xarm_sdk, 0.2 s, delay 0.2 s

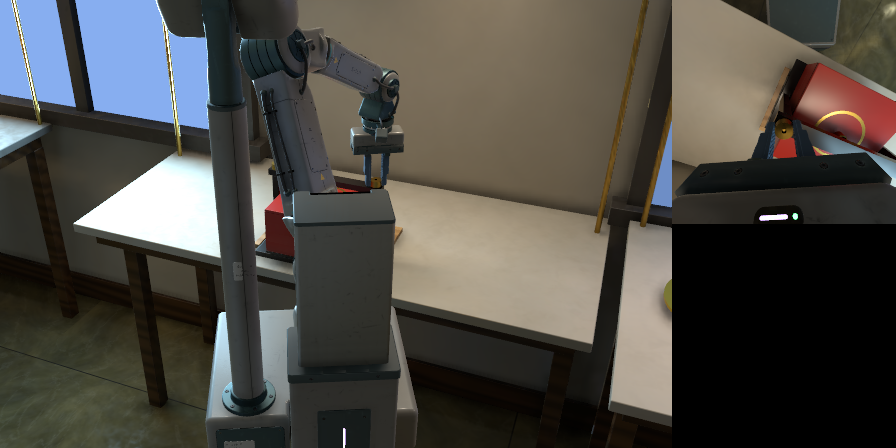R 463 -122 201, 0 0 -100, -6 100 0, 25. Base. Camera -1002 67 939, 86 -6 -50, -7 -100 0
arm.set_servo_cartesian([463.0, -121.7, 201.1, -179.9, 0.2, -176.4])
arm.set_gripper_position(190)
base.move(0.0, 0.0, 0.0)

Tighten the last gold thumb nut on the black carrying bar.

arm.set_servo_cartesian([464.1, -121.4, 201.0, -180.0, 0.1, -226.7])
arm.set_gripper_position(116)
base.move(0.1, 0.0, 0.0)
